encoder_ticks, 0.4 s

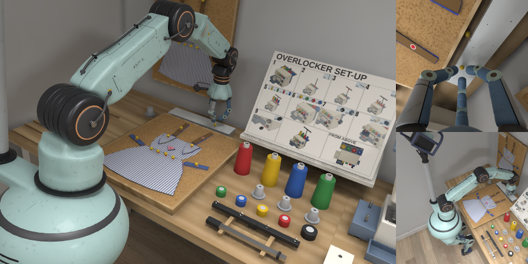R joints 6 49 66 1 57 -5, 613 -64 43, -1 1 -100, 100 -3 -1, 18, tips 0 -17 147, 15 8 146, -14 9 147. Torso joints 262. Base. Camera -525 -574 668, 78 40 -49, 50 -86 9
2115,2607,2795,2064,2697,1993,18,0,-17,147,15,8,146,-14,9,147,262,0,0,2048

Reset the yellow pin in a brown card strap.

2115,2625,2793,2064,2680,1992,18,0,-17,147,15,8,146,-15,9,147,262,0,0,2048
